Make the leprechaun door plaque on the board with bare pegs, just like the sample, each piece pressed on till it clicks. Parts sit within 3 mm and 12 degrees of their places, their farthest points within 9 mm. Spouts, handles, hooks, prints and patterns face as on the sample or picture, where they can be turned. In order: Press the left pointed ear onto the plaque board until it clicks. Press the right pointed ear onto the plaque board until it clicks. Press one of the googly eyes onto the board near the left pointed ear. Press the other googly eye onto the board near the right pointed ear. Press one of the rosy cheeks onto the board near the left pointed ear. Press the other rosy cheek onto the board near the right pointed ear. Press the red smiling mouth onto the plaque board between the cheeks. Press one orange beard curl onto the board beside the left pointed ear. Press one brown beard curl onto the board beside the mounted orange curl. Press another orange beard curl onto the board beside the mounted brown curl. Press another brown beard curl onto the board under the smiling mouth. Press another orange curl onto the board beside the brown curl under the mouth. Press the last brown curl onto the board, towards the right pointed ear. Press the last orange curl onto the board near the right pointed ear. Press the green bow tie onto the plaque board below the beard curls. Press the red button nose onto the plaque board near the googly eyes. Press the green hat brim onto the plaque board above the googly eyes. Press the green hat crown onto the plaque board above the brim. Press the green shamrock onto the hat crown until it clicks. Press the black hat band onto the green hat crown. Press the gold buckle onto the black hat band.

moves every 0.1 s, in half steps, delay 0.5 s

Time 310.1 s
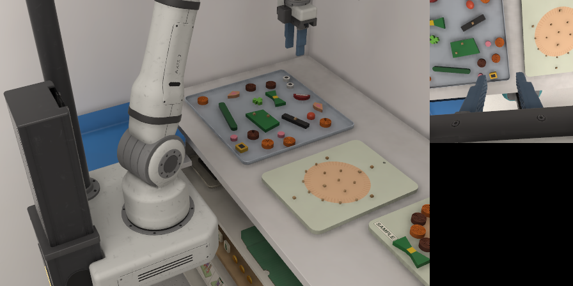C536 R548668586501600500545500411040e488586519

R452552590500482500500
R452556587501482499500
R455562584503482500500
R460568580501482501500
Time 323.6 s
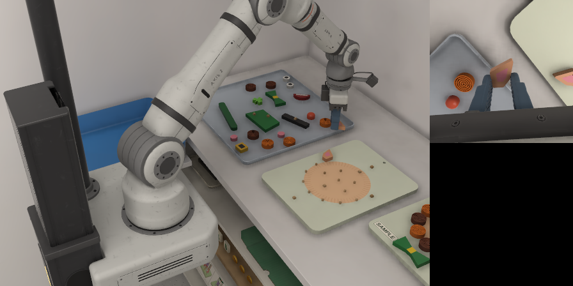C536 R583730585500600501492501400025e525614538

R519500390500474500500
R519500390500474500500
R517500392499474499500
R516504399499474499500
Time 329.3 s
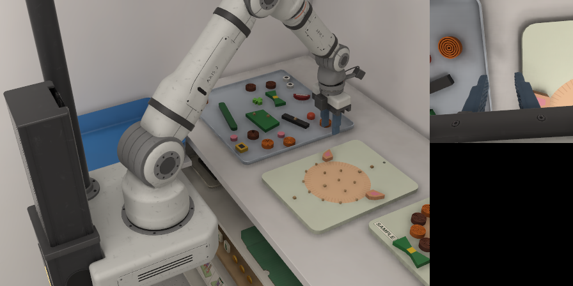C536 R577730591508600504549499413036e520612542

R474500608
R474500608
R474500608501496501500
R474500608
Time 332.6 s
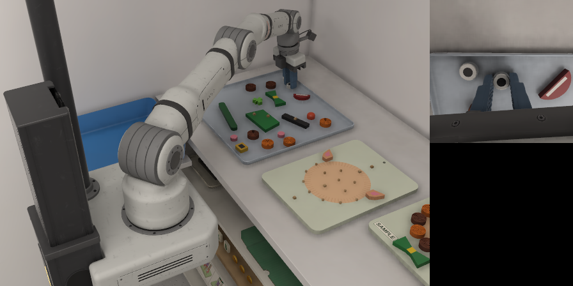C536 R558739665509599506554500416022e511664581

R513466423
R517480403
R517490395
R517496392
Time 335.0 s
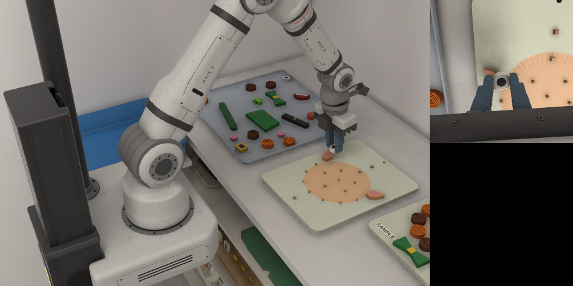C536 R578730558509599507555501416022e520602524

hold
hold
hold
R501506501
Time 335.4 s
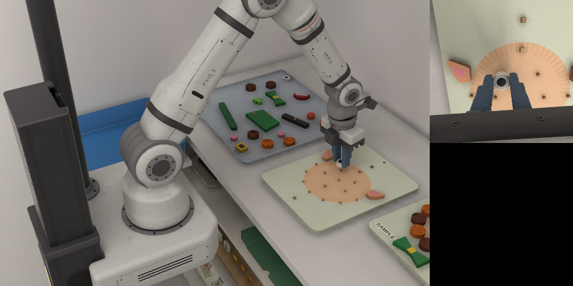C536 R580733549509599506555500416022e522602520

R503512500
R503514500
R501512501
R499510501
R500510500
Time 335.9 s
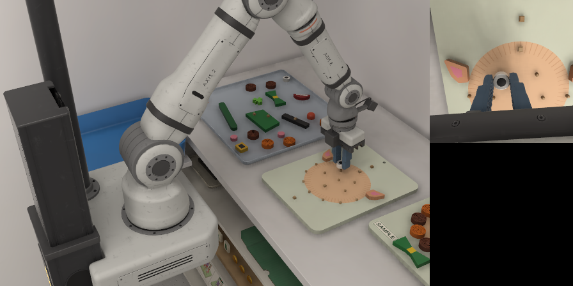C536 R580733549509599506555500416022e523603520

R500514500
R500518500
R500518500
R499526499
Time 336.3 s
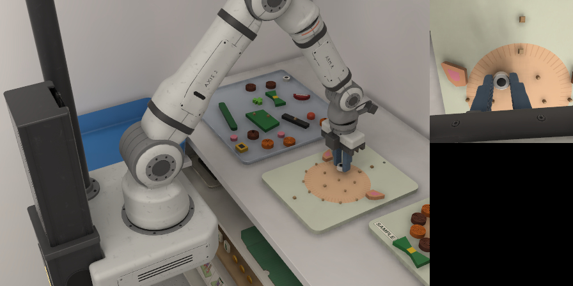C536 R581735549509599506555500416022e524604521

hold
R500522500
R500512500
R500502500
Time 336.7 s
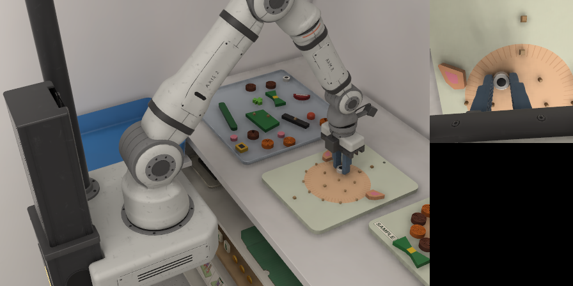C536 R581737549510599506555500416022e525605522

R500500500
hold
hold
R500500500500500500510
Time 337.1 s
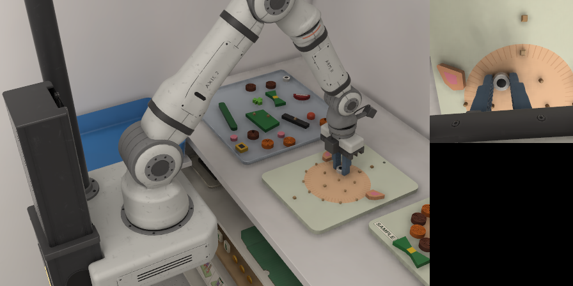C536 R581738549510599507555500416022e526606522

R500500500500500500507
hold
hold
hold
hold
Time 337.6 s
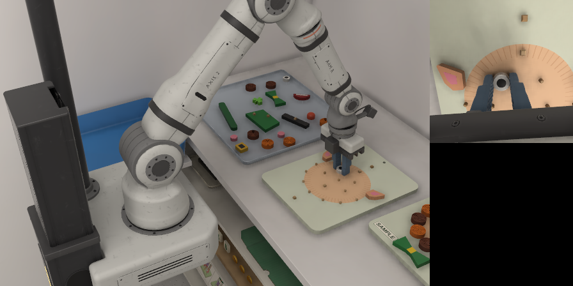C536 R581738549509599506555500416022e526605522

R499490499
R499474499
R496464517
R491464546503498497500
R487474577503498494507
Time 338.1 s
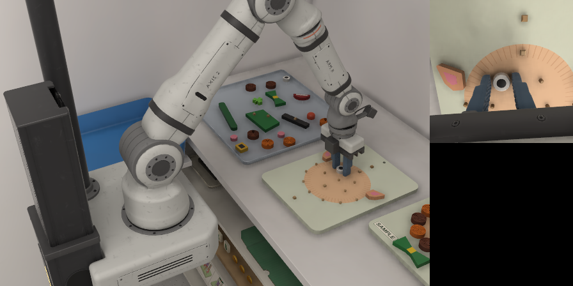C536 R581738549509599506555500416029e526605522

R482486598505500493500
R480494611504500496500
R479498614504498496500
R479498614506498495500
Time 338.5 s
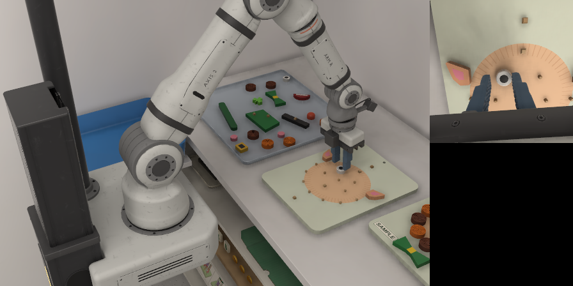C536 R580732553510599507555500416029e522603522

R477500614506498495500
R479500614506498495500
R479500614506498495500
R479500614506498495500
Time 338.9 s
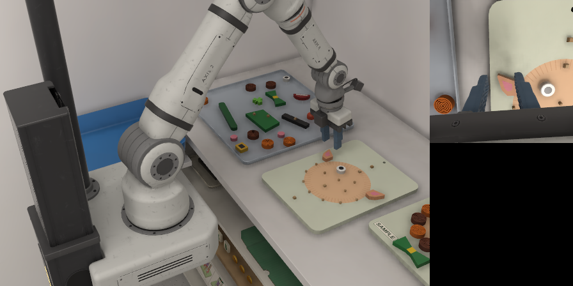C536 R576730575514599510556500417036e517604532

R478500615506498495500
R479500614505498493500
R478500612506498495500
R479500614
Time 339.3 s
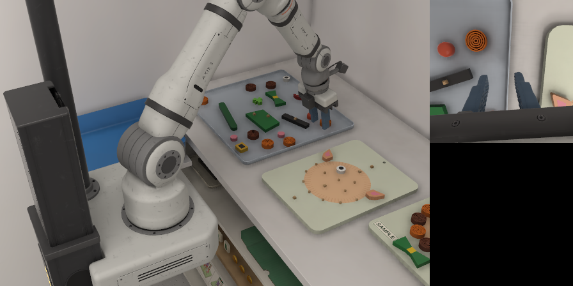C536 R571730599517598513557501418036e514609543

R479500614
R479500614501498499500
R479498614
R479498614
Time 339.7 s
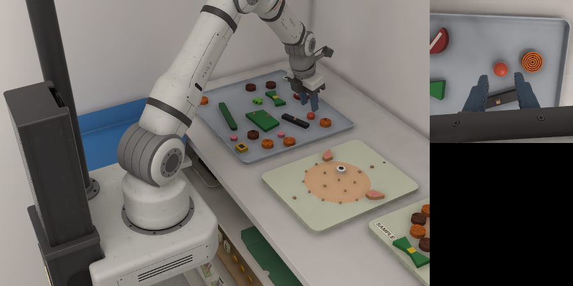C536 R567730619521596516558501418036e512614552

R479500614500498500500
R480502608
R482502598
R487502580
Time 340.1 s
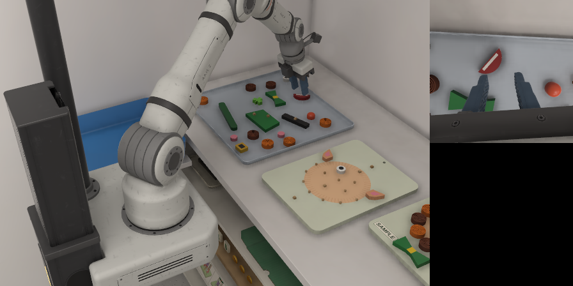C536 R563730643522596518558502419036e509624564

R490502558
R494502535
R498500515
hold
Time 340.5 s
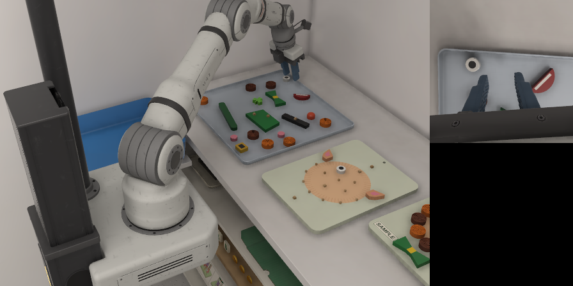C536 R558730668521596517559501419036e507647578

hold
hold
hold
R500518500
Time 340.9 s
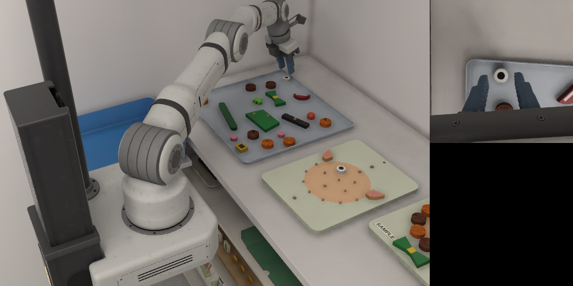C536 R556731677521596518559502419036e506660583

R500536500
R500540500
R500528500
R499516499
R500510500
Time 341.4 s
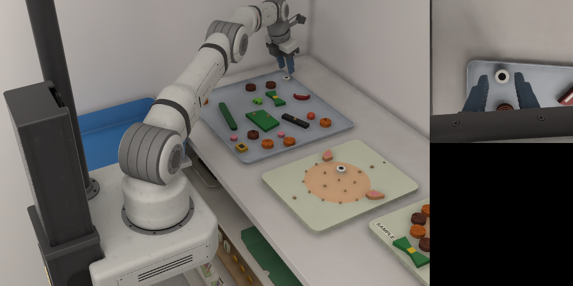C536 R556731677521596518559502419036e506661583

R500504500
hold
hold
R500498500500502500464
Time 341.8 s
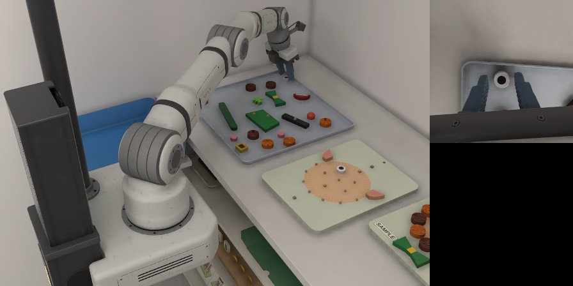C536 R556737677521596518559502419036e506664583

hold
hold
hold
hold
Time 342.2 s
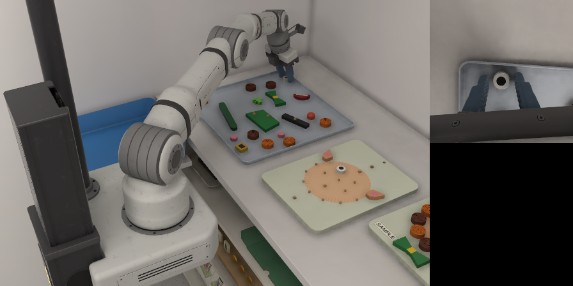C536 R556739677521596518559502419036e506664583

hold
R500496500
R500482500
R502466496
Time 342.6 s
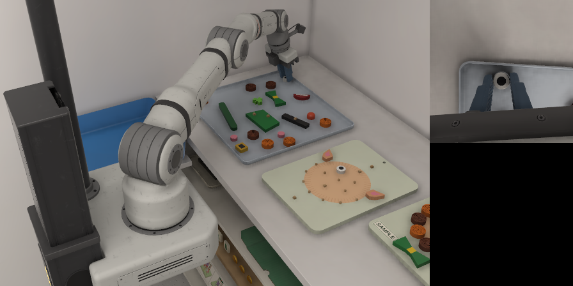C536 R556739677521596518558502419023e506665583

R504456475
R509458448
R516466420
R520480400
R522492393
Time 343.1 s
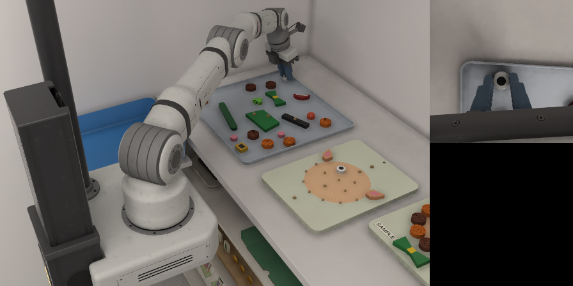C536 R556737677522596518558502419022e506664583

R520498392
R522500391
R523500392499502499500
R522500393
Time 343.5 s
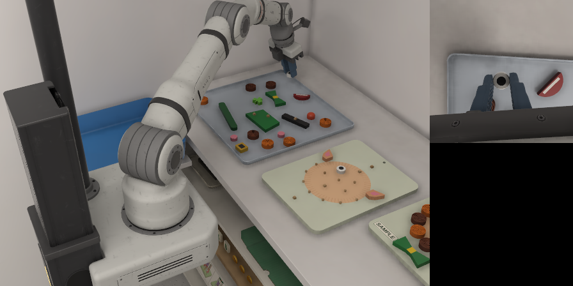C536 R560729662522596518558502419022e507639575

R522500393
R523500392499502501500
R523500392
R522500393
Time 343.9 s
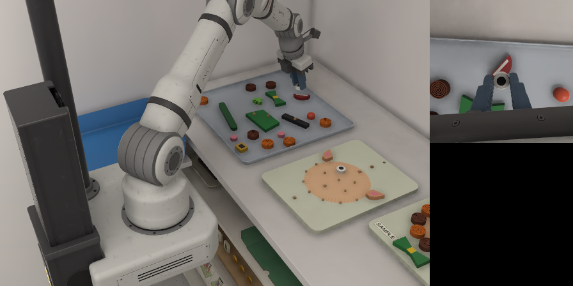C536 R564729642522596518558502419022e509627566

R522500393
R522500393497502500500
R522500393
R522500393
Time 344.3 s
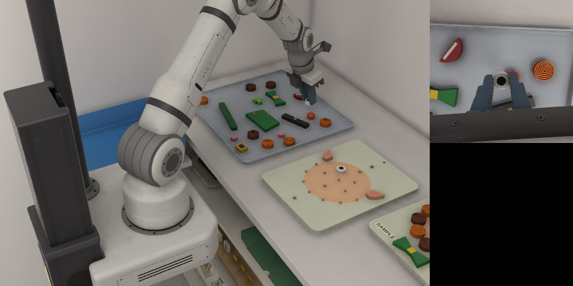C536 R569729617522596518557502418022e512613552

R523498392
R523500392500502500500
R523500395
R523500395
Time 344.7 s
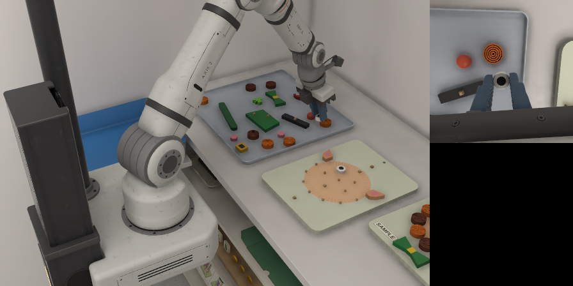C536 R574729595522596517557501418022e514607541

R522500393
R523500392
R523500395497502500500
R520506403
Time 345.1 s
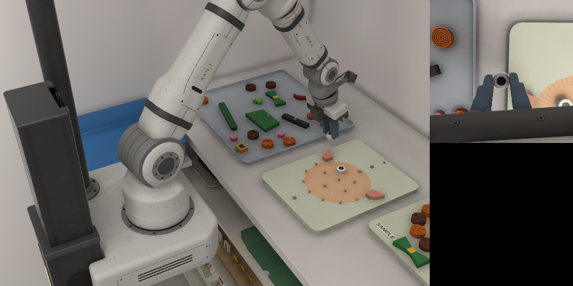C536 R579729573523596517556501417022e517602529

R516510417
R514512438
R509514459
R504510480
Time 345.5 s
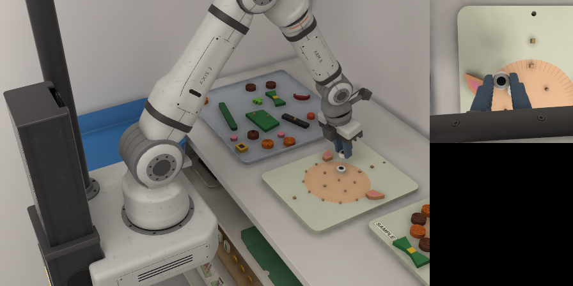C536 R583729553523596517556501417022e519600520

hold
hold
hold
R500506503
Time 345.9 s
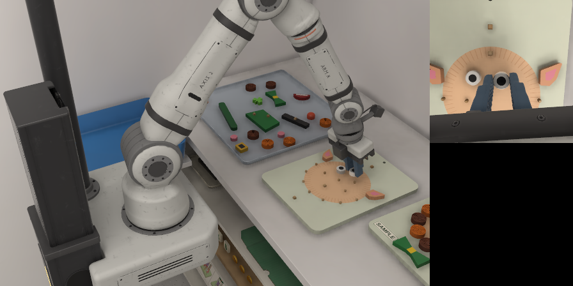C536 R587732537523596516555500417022e522600511

R500512503
R501514501
R501512501
R500510500
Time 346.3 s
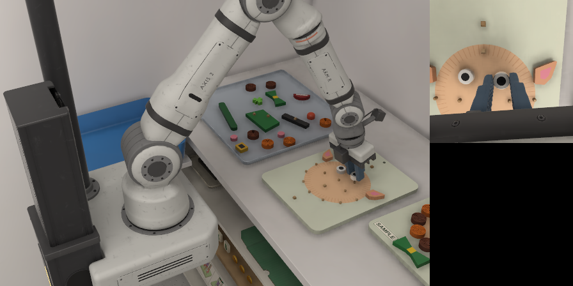C536 R587732536523596516555500417022e523600511

R500510500
R500514500
R500518500
R500518500
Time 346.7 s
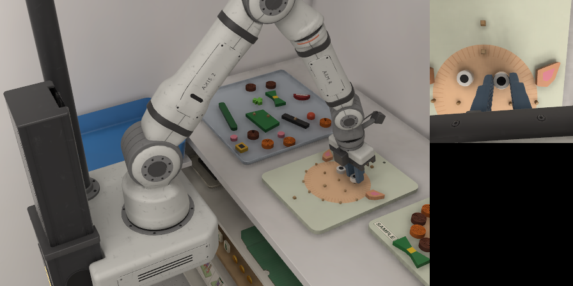C536 R587735537523596516555500417022e525602512

R500524500
hold
hold
R500516500
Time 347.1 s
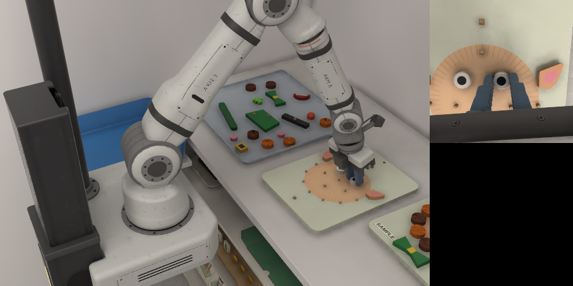C536 R587737537523596516555500417022e526603512

R500506500
hold
R500504500
hold
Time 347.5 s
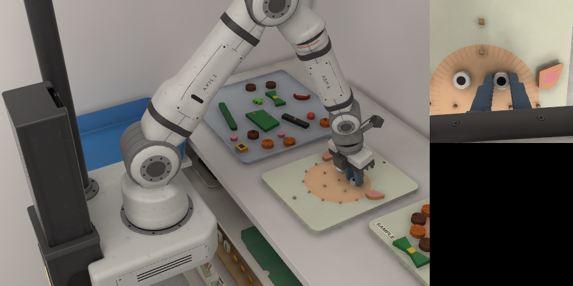C536 R587737537524596516556500417022e526603512

hold
R500500500500500500500
hold
hold
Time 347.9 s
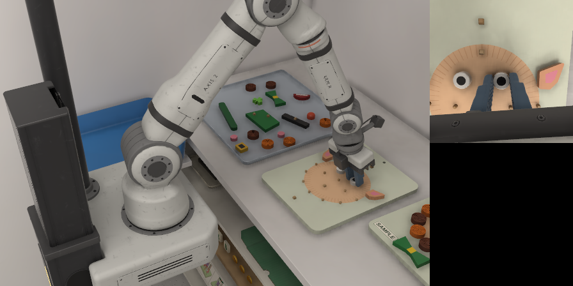C536 R587737537523596516555500417022e526603512

hold
R500500500500500500510
R500500500500500500507
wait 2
R500494500
R500480500
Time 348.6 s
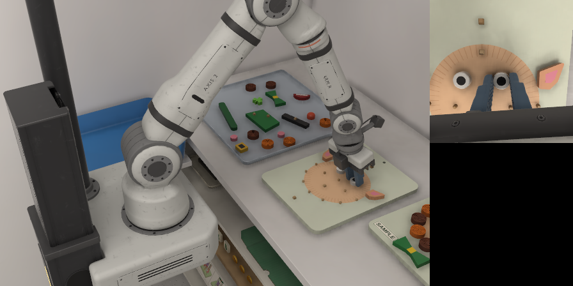C536 R587737537523596516555500417022e526603512

R490468507
R465466524
R440474544500500500504
R420484557
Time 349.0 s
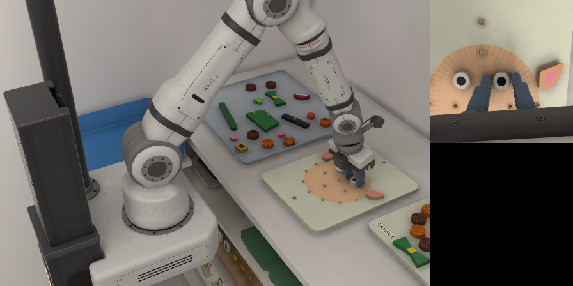C536 R587737537523596516555500417029e526603512

R409492564
R404496567
R404500569500498500500
R405500568
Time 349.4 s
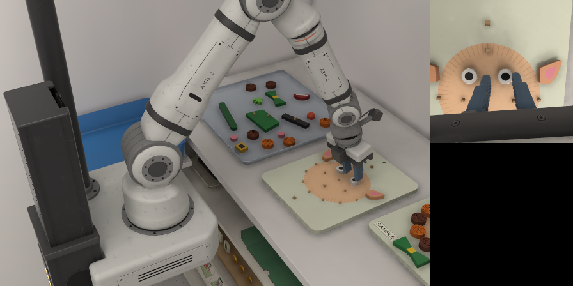C536 R583731540523596516555500417029e518598514

R405500568500500503500
R402500568497500508500
R404500569492500512500
R404500569491500514500
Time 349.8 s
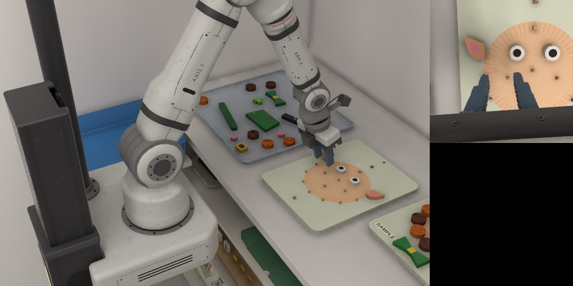C536 R564730553524596516556500417033e508594521

R404502569492500515500
R405502568492498515500
R408502565491498514500
R415504561491500514500
